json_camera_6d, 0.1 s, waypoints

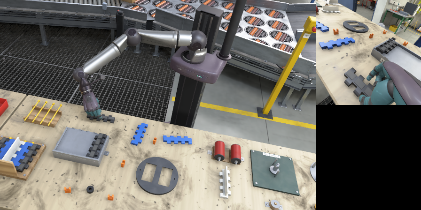R -313 50 1545, 23 64 73, 24 69 -68, 24, tips 15 19 124, 16 74 125, 6 43 74, -10 41 66, -21 39 59. Base. Camera 1163, 11 -72 -68
{"arm": {"position": [-0.313, 0.050, 1.545], "rotation": [0.945, -0.328, -0.003, 0.238, 0.691, -0.683], "gripper": 0.024, "thumb": [0.015, 0.019, 0.124], "index": [0.016, 0.074, 0.125], "middle": [0.006, 0.043, 0.074], "ring": [-0.010, 0.041, 0.066], "little": [-0.021, 0.039, 0.059]}, "base": [0.000, 0.000, 0.000]}

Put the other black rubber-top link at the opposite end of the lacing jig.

{"arm": {"position": [-0.314, 0.063, 1.554], "rotation": [0.944, -0.330, -0.005, 0.237, 0.690, -0.684], "gripper": 0.019, "thumb": [0.015, 0.023, 0.124], "index": [0.016, 0.070, 0.125], "middle": [0.006, 0.043, 0.074], "ring": [-0.010, 0.041, 0.065], "little": [-0.021, 0.039, 0.059]}, "base": [0.000, 0.001, 0.000]}
